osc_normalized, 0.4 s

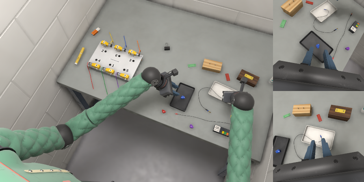R 882 -302 102, 51 26 -82, 46 -89 0, 20. L 766 -62 101, 34 -48 -81, -82 -57 0, 32. Camera 225 -268 1298, 33 29 -90, 52 -85 -8

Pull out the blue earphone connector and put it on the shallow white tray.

done
